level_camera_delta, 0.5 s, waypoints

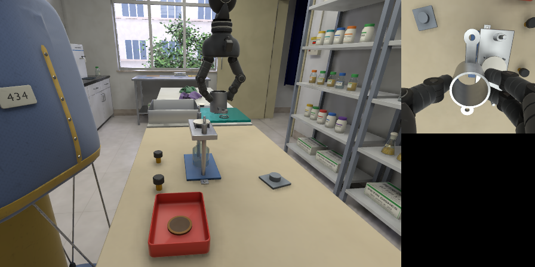R 62 115 677, 2 100 0, -99 2 -13, 45, tips 0 -33 176, 15 33 178, -15 35 178. Base. Camera 368, 1 34 94, 100 -2 0

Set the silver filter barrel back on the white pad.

R446499488500500501485t500520494i500485496m500482495 B500500500
